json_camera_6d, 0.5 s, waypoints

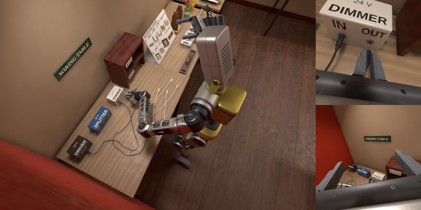R 127 -406 944, -98 21 -4, -21 -87 44, 110. L -242 -67 1388, -73 -2 68, 42 -80 43, 10. Base. Camera 1239, 1 -47 -88
{"right": {"position": [0.127, -0.406, 0.944], "rotation": [-0.054, -0.438, -0.897, -0.209, -0.874, 0.439], "gripper": 0.110}, "left": {"position": [-0.242, -0.067, 1.388], "rotation": [-0.538, -0.599, -0.594, 0.416, -0.801, 0.431], "gripper": 0.010}, "base": [0.000, 0.000, 0.000]}

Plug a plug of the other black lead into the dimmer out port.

{"right": {"position": [0.127, -0.406, 0.944], "rotation": [-0.054, -0.438, -0.897, -0.209, -0.874, 0.439], "gripper": 0.110}, "left": {"position": [-0.258, -0.073, 1.390], "rotation": [-0.532, -0.601, -0.596, 0.420, -0.799, 0.430], "gripper": 0.000}, "base": [0.000, 0.000, 0.000]}
